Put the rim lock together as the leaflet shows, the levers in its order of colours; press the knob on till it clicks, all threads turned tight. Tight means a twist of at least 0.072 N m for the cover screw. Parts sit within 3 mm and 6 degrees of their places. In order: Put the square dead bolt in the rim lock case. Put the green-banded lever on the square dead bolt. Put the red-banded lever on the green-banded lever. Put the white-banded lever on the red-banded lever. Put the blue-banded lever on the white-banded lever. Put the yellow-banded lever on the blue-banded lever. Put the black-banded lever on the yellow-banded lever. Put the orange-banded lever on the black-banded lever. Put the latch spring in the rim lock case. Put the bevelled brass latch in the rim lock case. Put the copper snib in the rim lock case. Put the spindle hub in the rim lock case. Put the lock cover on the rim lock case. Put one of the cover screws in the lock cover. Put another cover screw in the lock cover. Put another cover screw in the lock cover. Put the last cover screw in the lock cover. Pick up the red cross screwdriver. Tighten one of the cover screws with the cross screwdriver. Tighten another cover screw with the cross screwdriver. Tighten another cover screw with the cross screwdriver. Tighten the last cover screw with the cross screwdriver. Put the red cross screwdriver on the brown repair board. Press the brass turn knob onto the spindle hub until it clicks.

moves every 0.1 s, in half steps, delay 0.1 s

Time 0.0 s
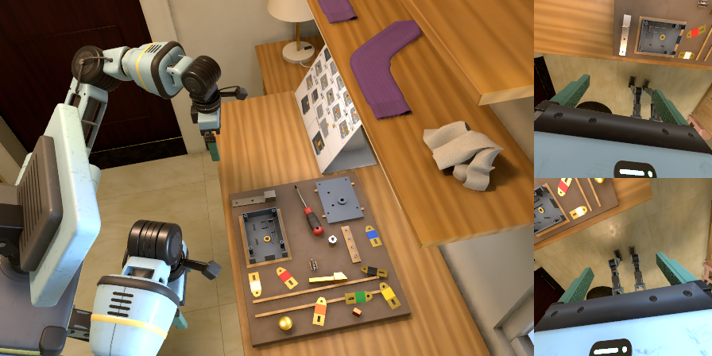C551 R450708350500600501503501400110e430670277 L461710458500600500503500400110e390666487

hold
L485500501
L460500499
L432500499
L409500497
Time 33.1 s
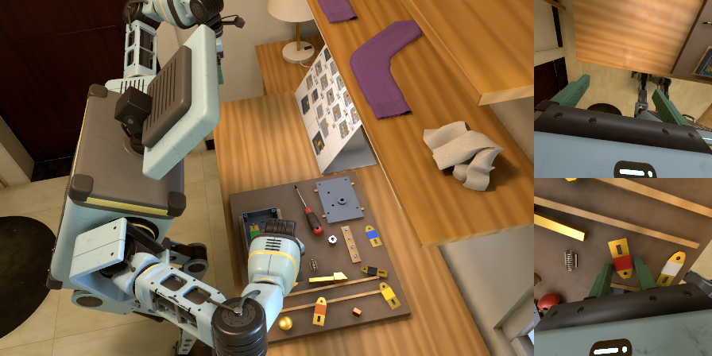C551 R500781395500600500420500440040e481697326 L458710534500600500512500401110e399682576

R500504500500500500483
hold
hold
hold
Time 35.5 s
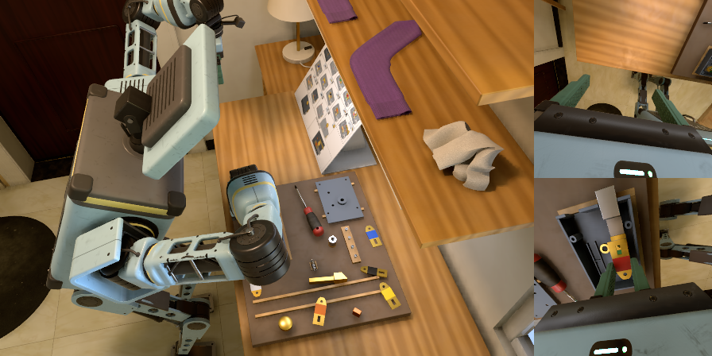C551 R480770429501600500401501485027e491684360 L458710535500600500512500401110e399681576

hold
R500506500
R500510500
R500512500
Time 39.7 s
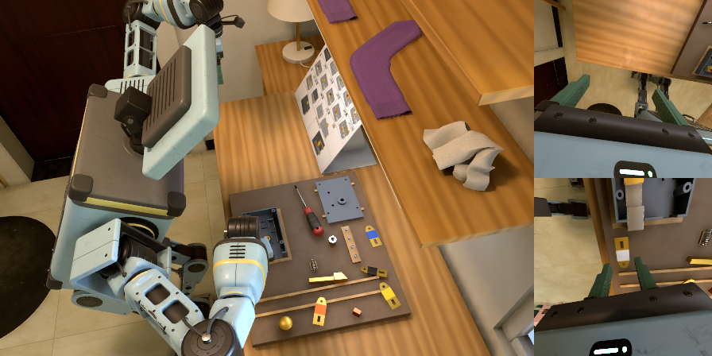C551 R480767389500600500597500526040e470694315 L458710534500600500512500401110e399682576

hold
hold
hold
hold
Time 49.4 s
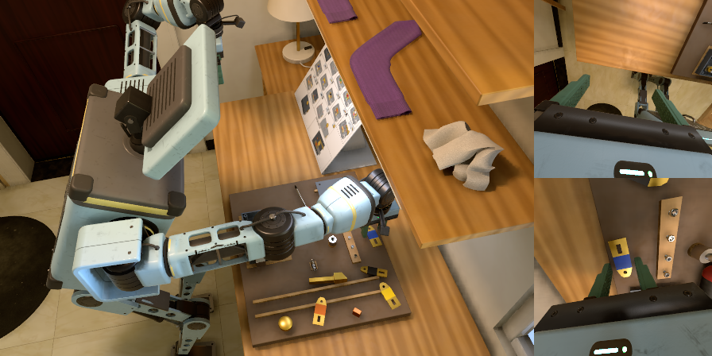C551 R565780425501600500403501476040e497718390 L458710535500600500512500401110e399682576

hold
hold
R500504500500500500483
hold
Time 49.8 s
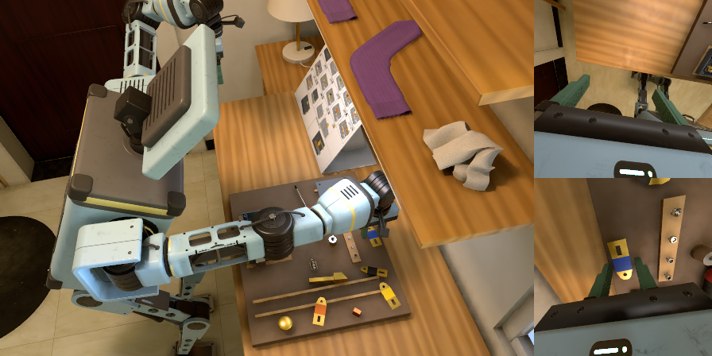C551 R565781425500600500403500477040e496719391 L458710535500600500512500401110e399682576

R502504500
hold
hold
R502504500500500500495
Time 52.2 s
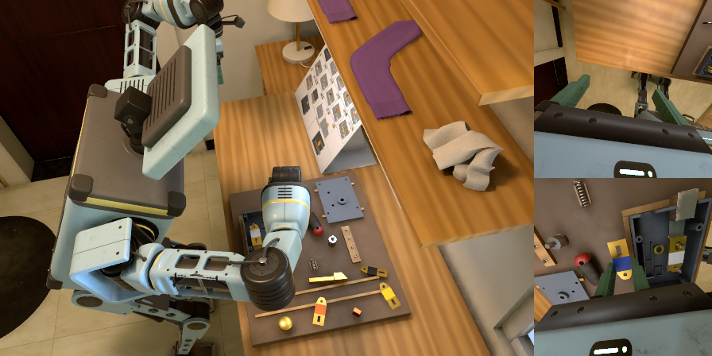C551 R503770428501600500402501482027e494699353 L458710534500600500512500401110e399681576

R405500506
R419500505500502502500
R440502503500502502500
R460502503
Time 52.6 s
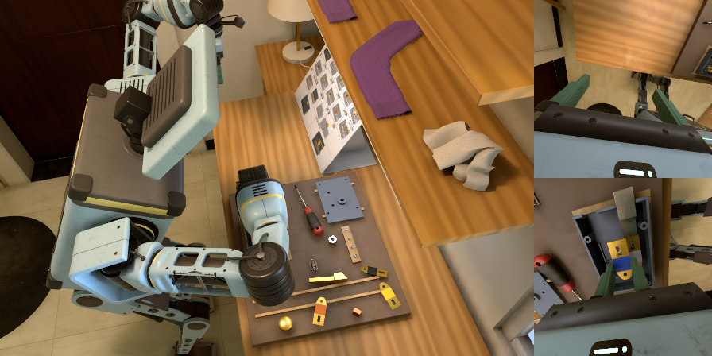C551 R484770429501600500401501484027e494696354 L458710535500600500512500401110e399681576

R478500502
hold
hold
hold
R502506500
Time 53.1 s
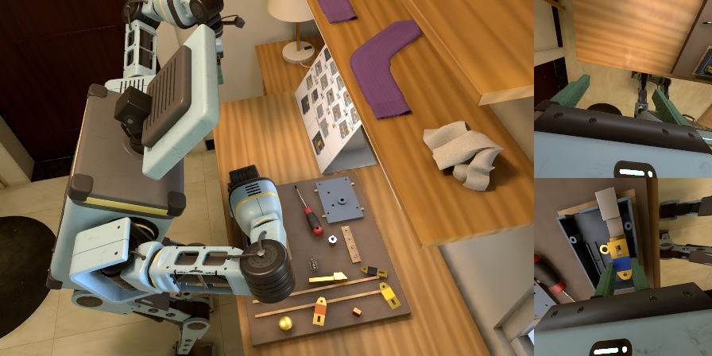C551 R480770429501600500401501484027e494696356 L458710534500600500512500401110e399681576

R500510500
R500512500
R500512500
R500514500
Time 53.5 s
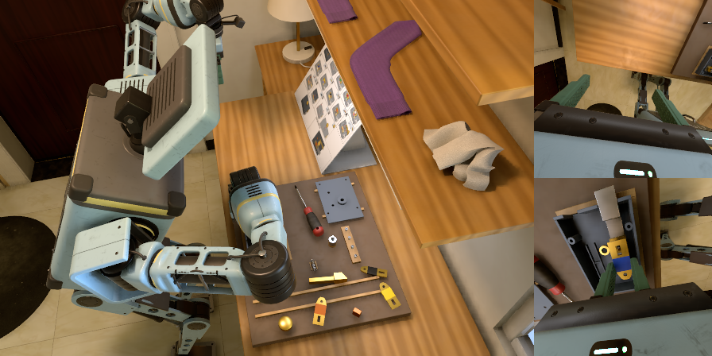C551 R480772429501600500401500484027e494697356 L458710534500600500512500401110e399681576

R500518500
R500518500e501502506
R500514500
R500506500
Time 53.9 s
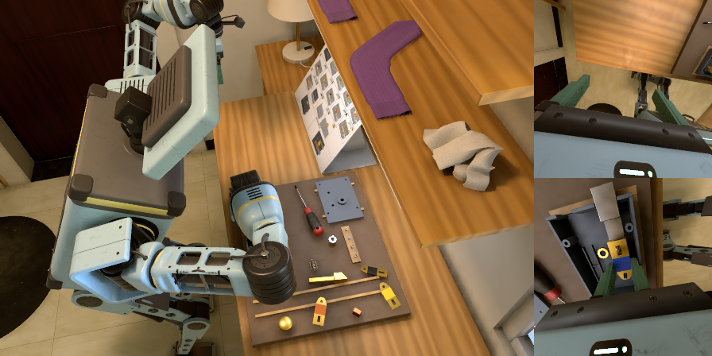C551 R480776429500600500401500484027e495699357 L458710534500600500512500401110e399681576

hold
hold
R500502500500500500510
R500500500500500500503
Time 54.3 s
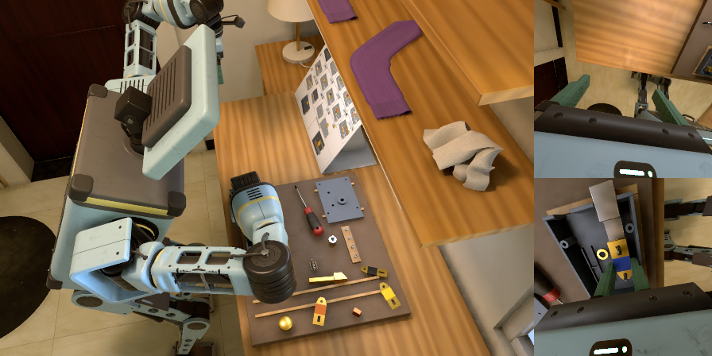C551 R480777429501600500401501484027e495699357 L458710534500600500512500401110e399681576

R500486500
R500462500
R517452489
R549462472500496500500
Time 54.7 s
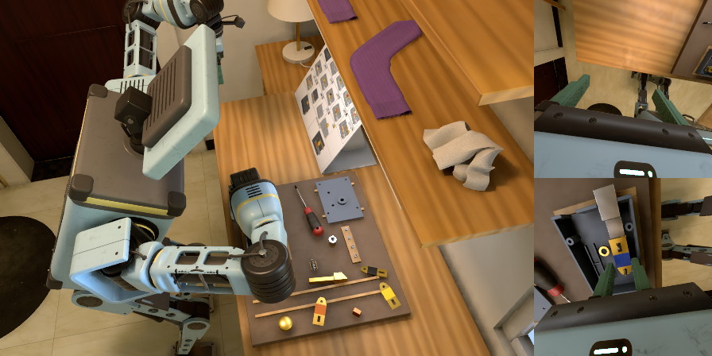C551 R480771429501600500401501484030e494697356 L458710535500600500512500401110e399681576

R574480456500494500500
R587492447500492500500
R589498445500492502510
R589500443500492500500e483508458
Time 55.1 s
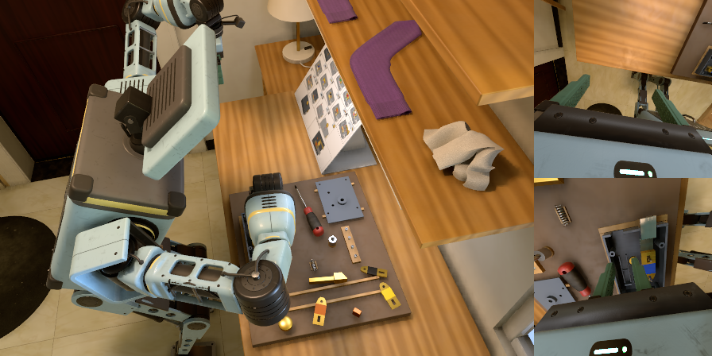C551 R497767419500600500402500479031e491697345 L458710534500600500512500401110e399681576

R591502444500492500500e485506465
R591500446500492500500e490506477
R591502446498492500500e495512486
R591500446498492498500e497510490
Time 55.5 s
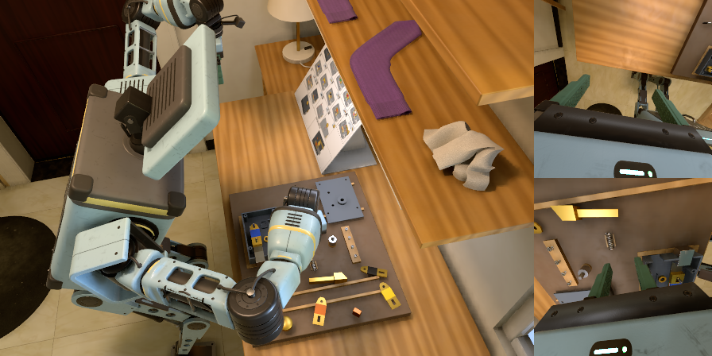C551 R517767407500600501404500473040e488699337 L458710534500600500512500401110e399681576

R589500445500492498500
R591498446500492498500
R591502446500492500500
R591502446498492500500
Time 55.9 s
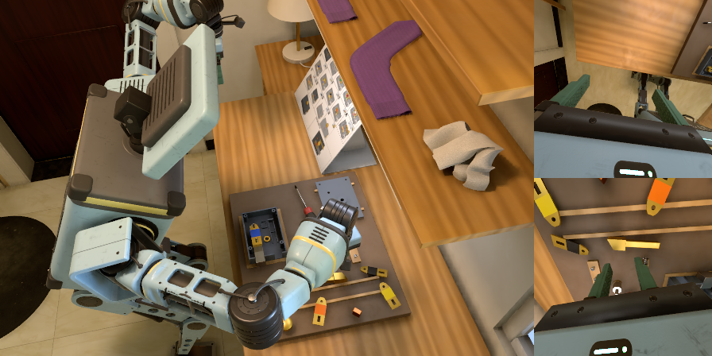C551 R537767395500600501405500468040e488702336 L458710534500600500512500401110e399681576

R591500446498492498500
R591500446500492498500
R585500449500492500500
R576500456500494500500
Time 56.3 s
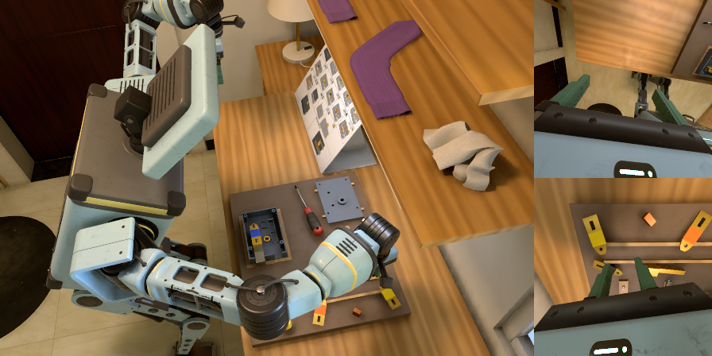C551 R557768383500600501407500462040e491705341 L458710534500600500512500401110e399681576

R561498467498496498500
R542500478498496498500
R523500488
hold
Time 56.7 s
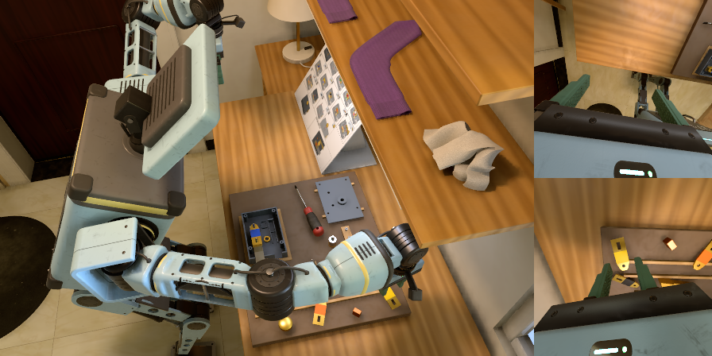C551 R568767376499600500409500459040e495709352 L458710535500600500512500401110e399681576

R502500500
hold
hold
R502502504508500503500
R499508506517500508500
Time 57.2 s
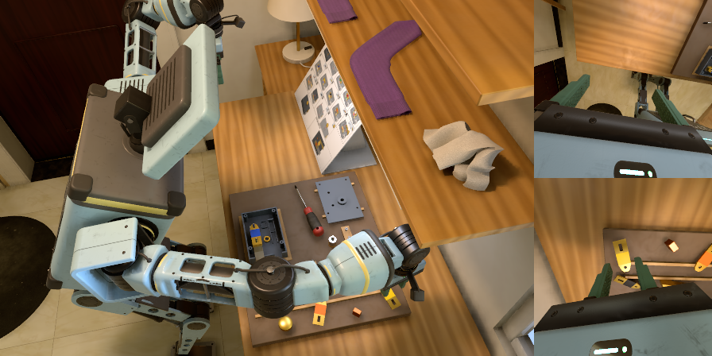C551 R569768376500600501409500459040e495709353 L458710535500600500512500401110e399681576

R499516506521500508500
R499524506519500508500
R500538504512500505500
R500548502
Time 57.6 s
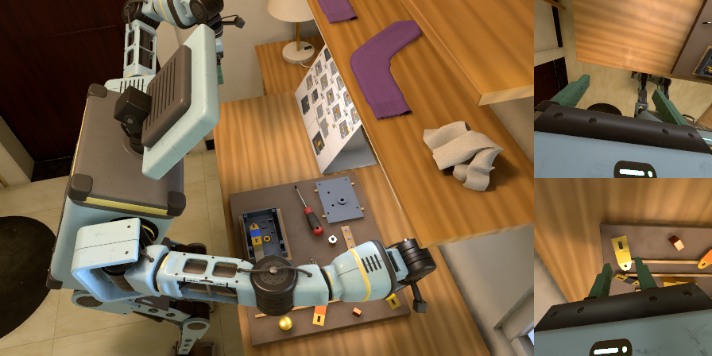C551 R569772377494599515409501459040e496713356 L458710534500600500512500401110e399681576

R500540500
R500528500
R500514500
hold
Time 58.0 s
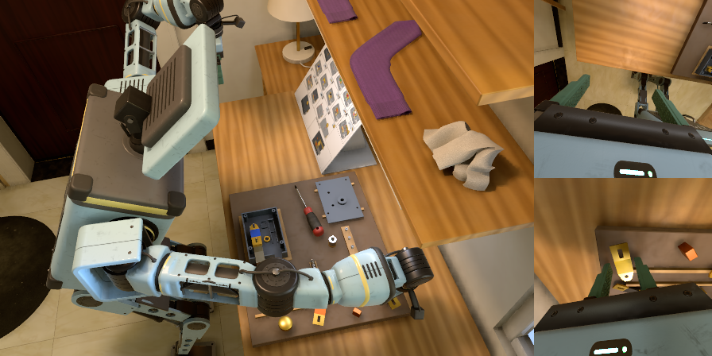C551 R569780377493599516409501459040e496718357 L458710534500600500512500401110e399681576

hold
R500500500500500500483
hold
hold
hold
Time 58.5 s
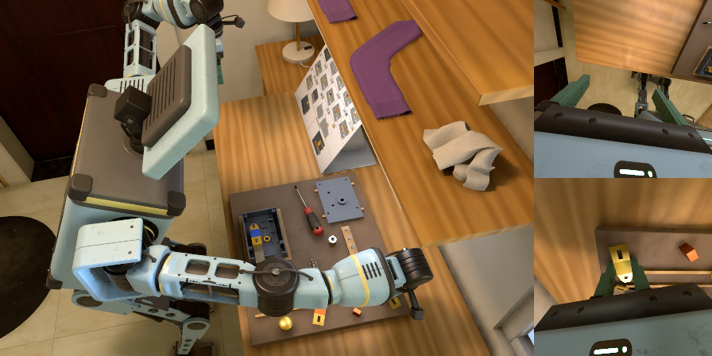C551 R569780377494599516409501459027e496718357 L458710534500600500512500401110e399681576

hold
R500500500500500500495
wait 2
R500474500
R498448502
R483442511498502500500
R464452519
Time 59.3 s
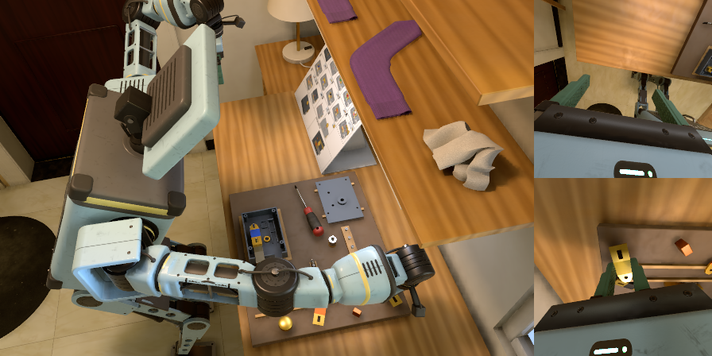C551 R569774377494599516409501459027e496715356 L458710534500600500512500401110e399681576

R449470528498504500500e476464434
R437488535498506500500
R426498542498506500500
R418500547498506500500
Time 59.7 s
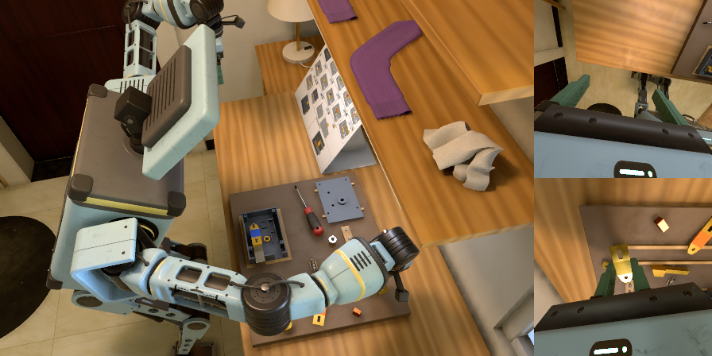C551 R558767383495599513408501462027e492708343 L458710534500600500512500401110e399681576

R409500552496508500500
R405500554496510500500
R405500554496508500500
R407500554496508500500e493482491 Le498500500
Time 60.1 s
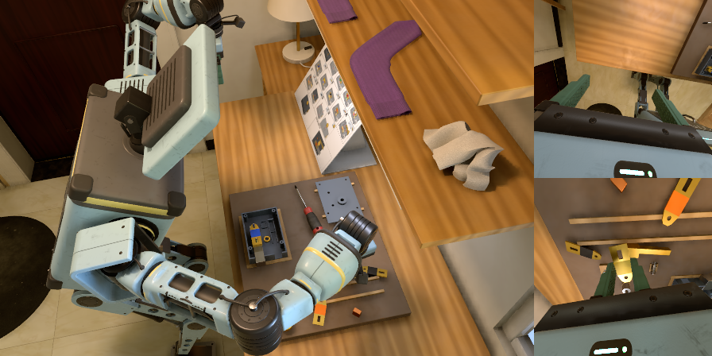C551 R536767396497599510405501468027e486705332 L458710535500600500512500401110e399681576

R407500556496508500500e498480502
R405500556494508499500e503484510
R405500556494508499500e508482521
R405500554496508500500
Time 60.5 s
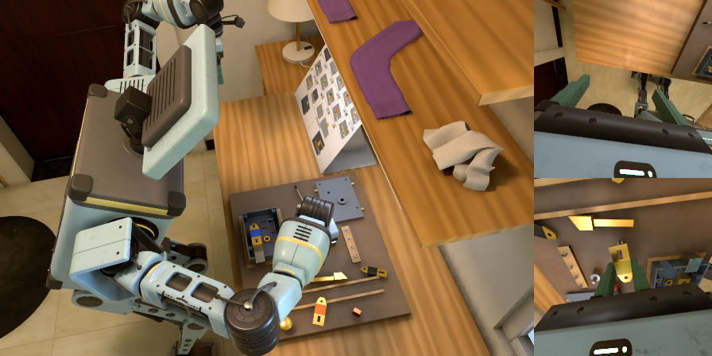C551 R518767406499600507404501473027e486701333 L458710534500600500512500401110e399681576

R407498554496508500500
R405500556496508500500
R407500554496508500500
R416500549496508500500e519482560
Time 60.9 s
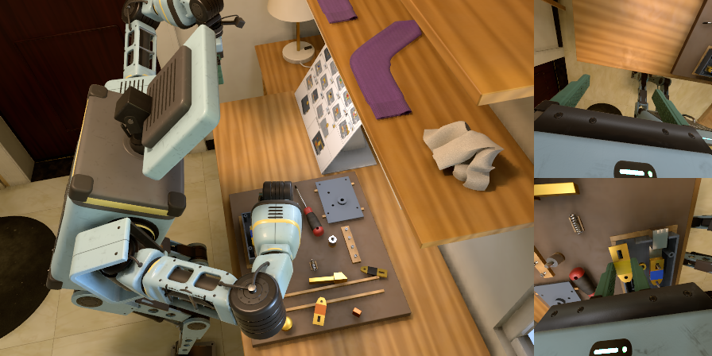C551 R497768418500600503402501479027e489698341 L458710534500600500512500401110e399681576

R428504542496508500500e517484558
R451512528e512496543
R475518514e508506525
R492512505
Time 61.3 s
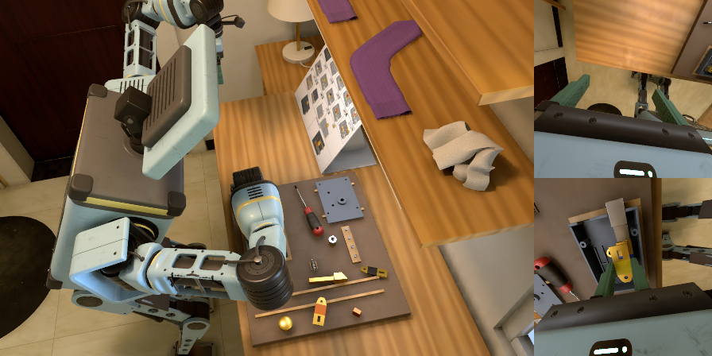C551 R481769427501600500401501484027e493695353 L458710535500600500512500401110e399681576

R498504502
hold
hold
R500506500
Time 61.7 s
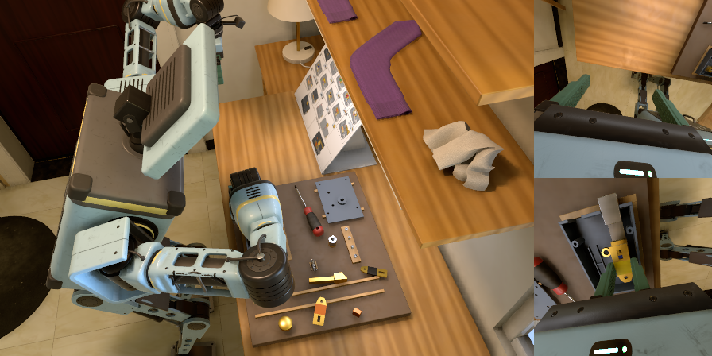C551 R480771427501600501401501484027e493696354 L458710535500600500512500401110e399681576

R498512500
R498516500
R500516500
R500518500
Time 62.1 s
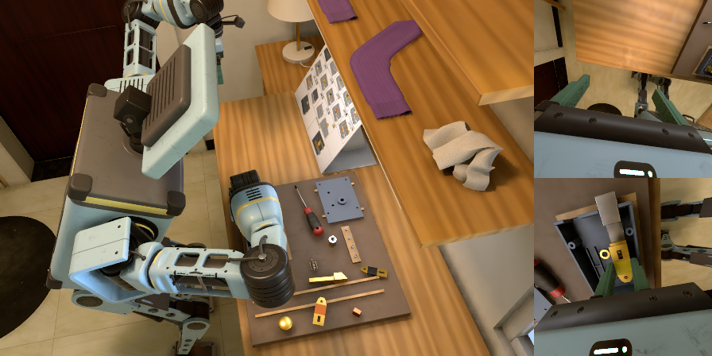C551 R480773427500600501401501484027e494698354 L458710534500600500512500401110e399681576

R500518500
hold
hold
hold
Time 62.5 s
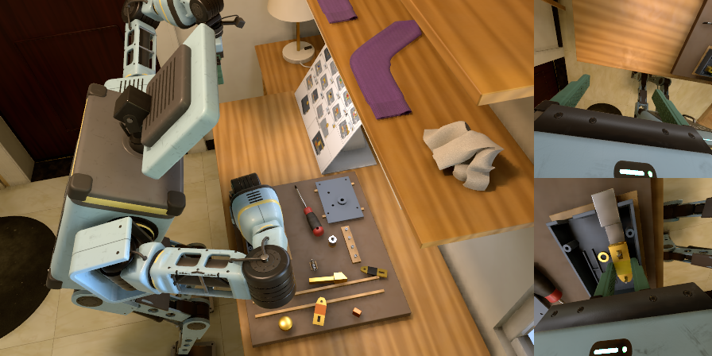C551 R480776427500600501401501484027e494700355 L458710534500600500512500401110e399681576

R500500500500502500510
R500500500500502500503
R500488500500500500500
R500464500
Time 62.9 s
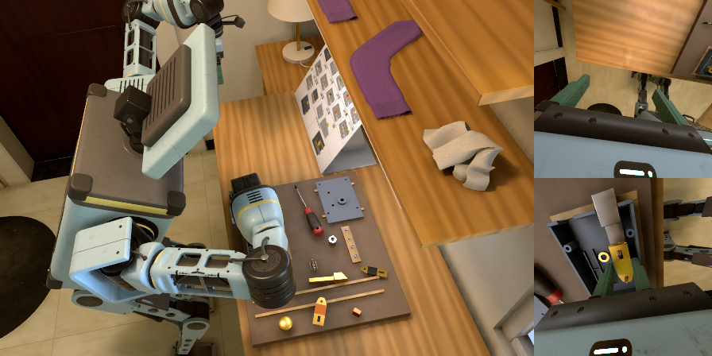C551 R480776427500600501401501485030e494700355 L458710534500600500512500401110e399681576

R519456492500502500500
R550466480500508500500
R579480471500512500500e485492461
R591494466500514500500e487498465
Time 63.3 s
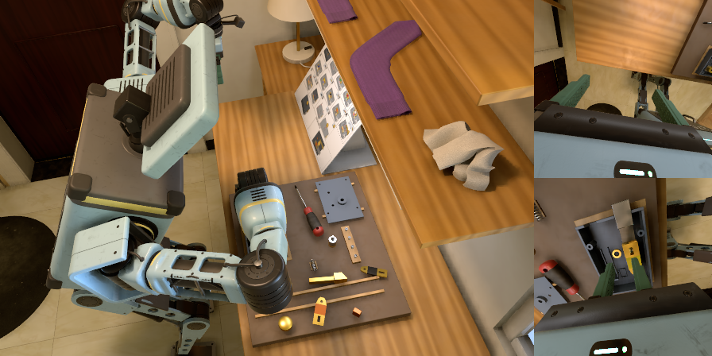C551 R487768425501600501401501488030e492696350 L458710535500600500512500401110e399681576

R593500464500514500540
R595500464498514500540
R595502464498516500540
R595500464500516500534
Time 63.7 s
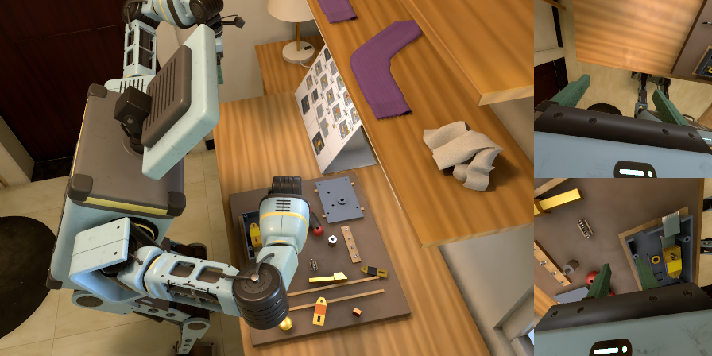C551 R508767417500600500400500499051e490697344 L458710534500600500512500401110e399681576

R593500464500514500500
R593500464500514498500
R595500464500514498500e507508513
R595500464498514500500e510504523
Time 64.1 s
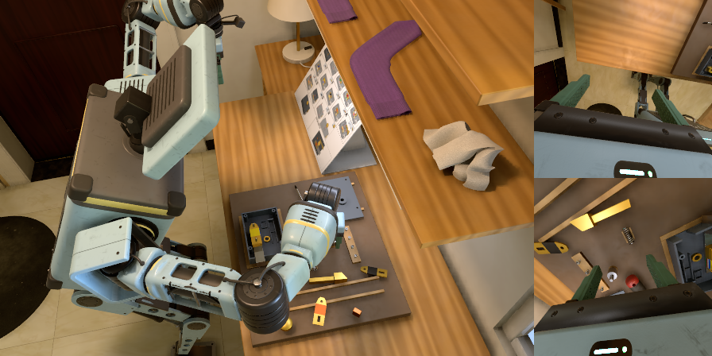C551 R529767409500600501401500511078e491701343 L458710534500600500512500401110e399681576

R595500466498514500500
R593500466500514498500
R587500467500514498500
R577500472500512498500
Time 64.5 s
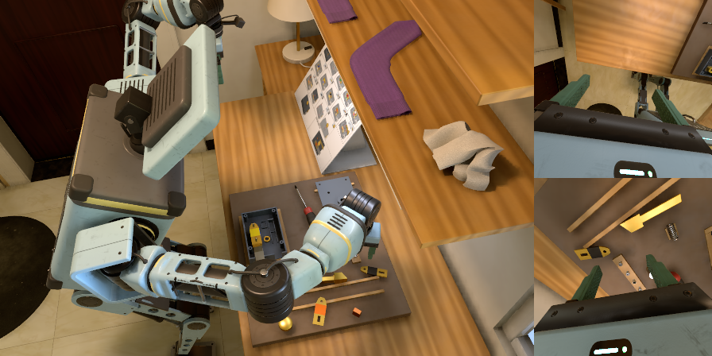C551 R550767401500600500402500521078e493703348 L458710535500600500512500401110e399681576

R560500481500510498500
R541500487498506500500
R525500492498504500500
hold
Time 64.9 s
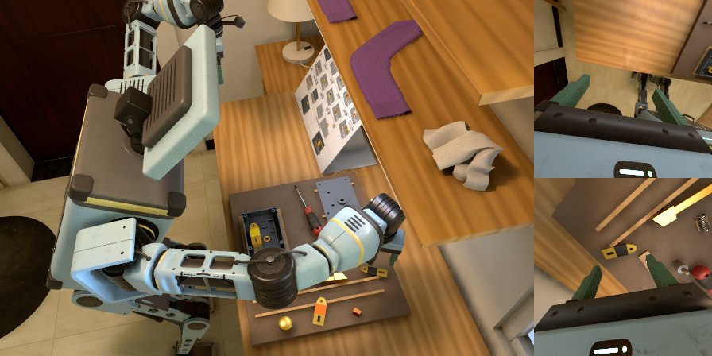C551 R562767397499600500404499528078e496706357 L458710534500600500512500401110e399681576

R500500500500500498500
hold
hold
R500502498492500501500
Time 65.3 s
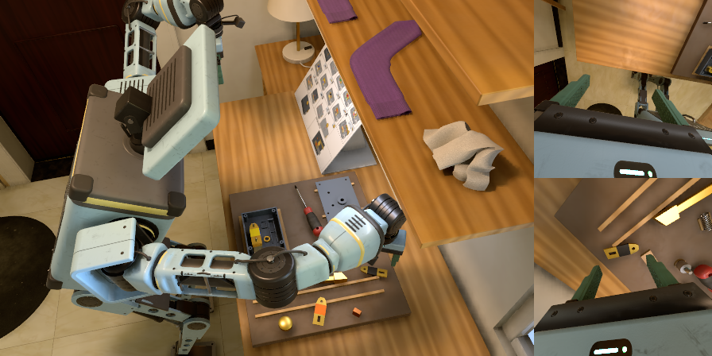C551 R562767397500600500404500528078e496706358 L458710534500600500512500401110e399681576

R500502496484500505500
R498504496477500508500
R499504494473500510500
R499504494471500510500
